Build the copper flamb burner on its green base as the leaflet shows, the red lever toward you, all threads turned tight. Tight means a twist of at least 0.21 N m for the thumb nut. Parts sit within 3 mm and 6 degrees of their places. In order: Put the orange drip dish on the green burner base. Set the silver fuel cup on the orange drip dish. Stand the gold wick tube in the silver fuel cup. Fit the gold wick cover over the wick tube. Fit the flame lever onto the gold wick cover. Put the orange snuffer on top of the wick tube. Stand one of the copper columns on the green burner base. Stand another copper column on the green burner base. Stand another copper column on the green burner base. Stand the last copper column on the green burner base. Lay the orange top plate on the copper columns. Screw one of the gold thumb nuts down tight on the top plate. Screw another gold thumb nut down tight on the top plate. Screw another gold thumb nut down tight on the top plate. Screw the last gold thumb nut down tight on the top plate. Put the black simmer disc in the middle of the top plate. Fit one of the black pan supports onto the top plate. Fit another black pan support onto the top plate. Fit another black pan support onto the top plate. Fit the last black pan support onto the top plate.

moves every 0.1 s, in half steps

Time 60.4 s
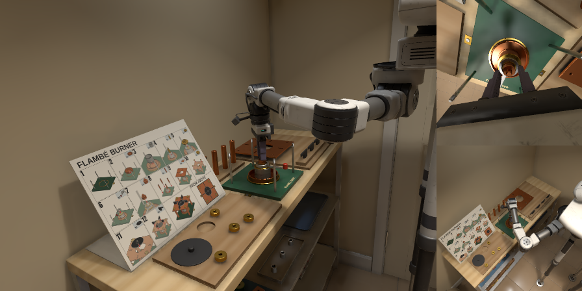C519 R529601494500600499493501600038e560550410

R482438518500502500500
R458442540500504500500
R437454558500504500500
R426470571500504500500
R424482574500506500500
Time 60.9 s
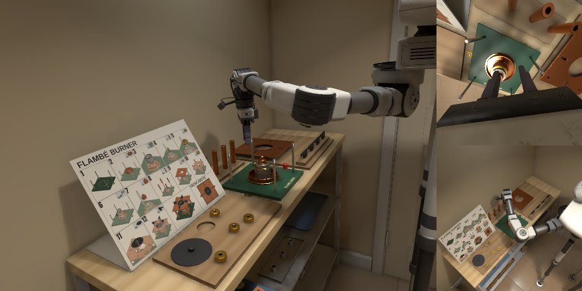C519 R515589506501600499496501600040e552543423

R421492576500506500500
R420498574500506502500
R422510572500506502500
R431520565
R448528549500504502500
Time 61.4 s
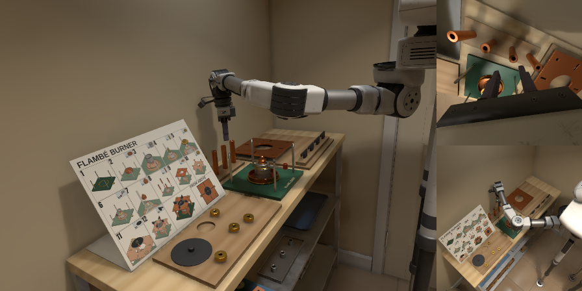C519 R497590524501600499501501600040e542542446

R469530527
R485522510
hold
hold
hold
R502510500
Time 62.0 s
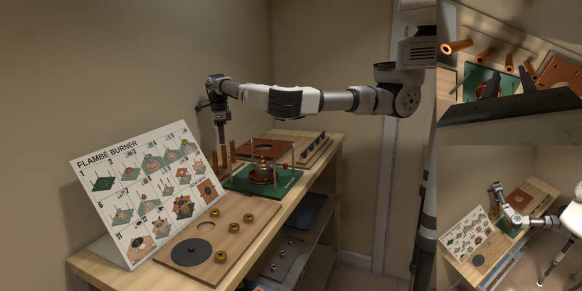C519 R494594526500600499502501600040e541544451

R504522500502500500500
R504538498
R502548498
R500550500e498534498
R500546500
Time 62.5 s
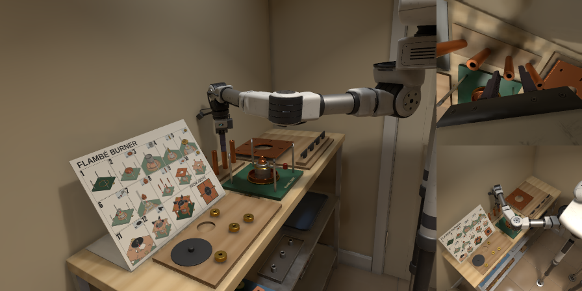C519 R495602526500600500502500600040e541549450

R500538500
R500532500
R500522500
R500514500
hold
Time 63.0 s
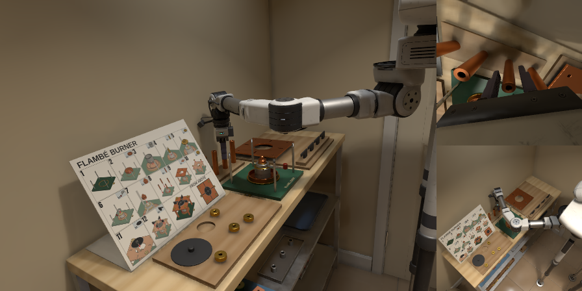C519 R495610526500600500502500600040e541553450

R500502500
R500500500500500500460
hold
hold
hold
hold
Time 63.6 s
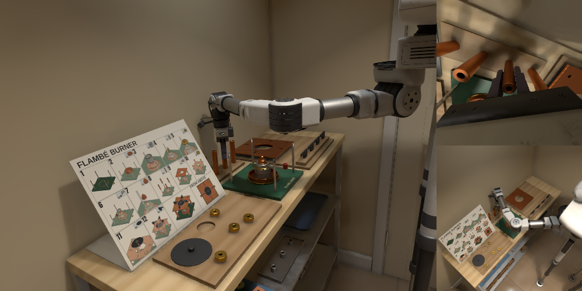C519 R495611526500600500502500600021e541553450

hold
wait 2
R500478500
R500452500
R504420498
R510402499
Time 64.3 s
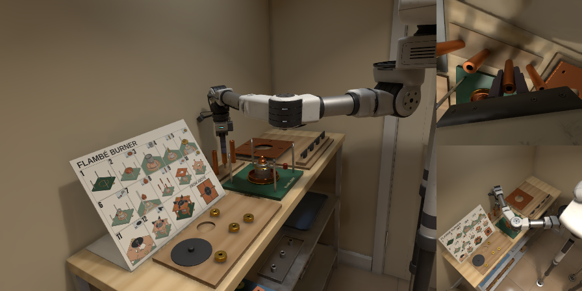C519 R495602526500600500502500600021e541549450

R531394495
R553398494
R573406492
R583416491e521432470
R588428489e526432469
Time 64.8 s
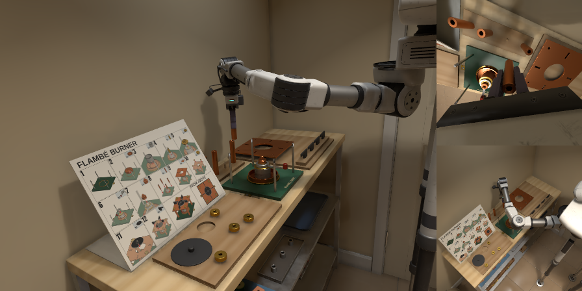C519 R508578525499600500502500600021e544535444

R586442489e523448470
R569470491
R545494495
R520506498
R508502501
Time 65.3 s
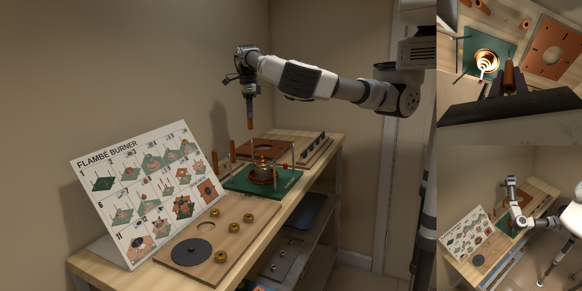C519 R523570523500600500502500600021e548528438

hold
hold
R500508500
R500516500498500500500
R500528500
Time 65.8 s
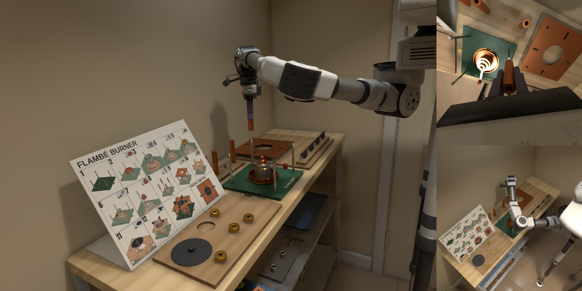C519 R523572523500600499502501600021e548529438

R500538500
R500540500
R500534500
R500524500
R500516500
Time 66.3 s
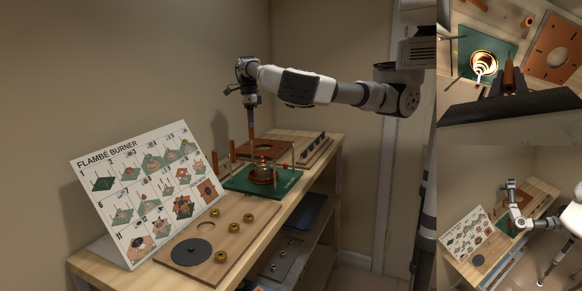C519 R523581523500600499502501600021e547533438

R500506500
hold
hold
R500514500
R500532500
